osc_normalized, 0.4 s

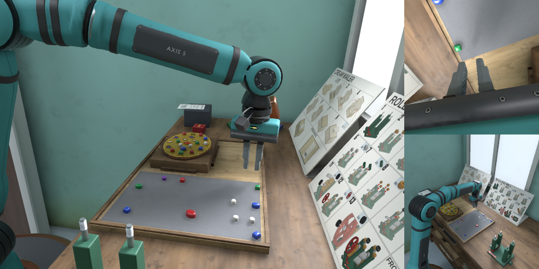R 639 426 71, -1 0 -100, -97 -22 0, 17. Camera 858 -190 389, -48 80 -35, 86 52 1

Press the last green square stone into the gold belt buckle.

[0.058, -0.036, -0.074, -0.009, -0.006, 0.040, 0.68]
